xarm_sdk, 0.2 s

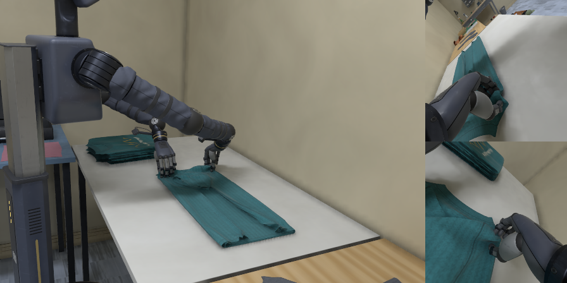R 628 -75 16, 0 2 -100, 25 97 2, 27, tips 16 30 122, 21 69 124, 4 74 124, -13 73 122, -28 75 109. L 408 -20 15, -1 -6 -100, 25 97 -7, 24, tips 16 -34 121, 21 -71 124, 4 -74 124, -13 -72 122, -27 -75 110. Base. Camera -417 -1366 603, 61 75 -27, 78 -62 5
right.set_servo_cartesian([627.7, -75.0, 16.1, 179.0, -0.1, 165.7])
right.set_gripper_position(237)
right.move_thumb(15.8, 30.0, 122.3)
right.move_index(20.9, 69.4, 124.4)
right.move_middle(4.2, 74.1, 124.3)
right.move_ring(-12.8, 72.5, 121.9)
right.move_little(-27.6, 74.5, 109.4)
left.set_servo_cartesian([408.5, -19.8, 15.3, -176.3, 0.3, 165.5])
left.set_gripper_position(213)
left.move_thumb(15.9, -33.5, 121.2)
left.move_index(20.9, -71.4, 124.4)
left.move_middle(4.2, -73.8, 124.1)
left.move_ring(-12.7, -72.5, 121.9)
left.move_little(-27.4, -74.9, 109.6)
base.move(0.0, 0.0, 0.0)

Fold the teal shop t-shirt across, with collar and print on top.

right.set_servo_cartesian([627.1, -74.2, 11.5, 178.9, -0.3, 165.8])
right.set_gripper_position(145)
right.move_thumb(16.3, 35.4, 121.3)
right.move_index(20.9, 65.2, 123.3)
right.move_middle(4.2, 69.7, 123.9)
right.move_ring(-12.8, 67.5, 121.9)
right.move_little(-27.6, 69.4, 109.4)
left.set_servo_cartesian([409.1, -17.6, 11.6, -176.4, 0.1, 165.6])
left.set_gripper_position(175)
left.move_thumb(15.9, -33.4, 122.3)
left.move_index(20.9, -67.8, 124.9)
left.move_middle(4.2, -70.5, 123.9)
left.move_ring(-12.6, -68.4, 121.9)
left.move_little(-27.4, -70.3, 109.6)
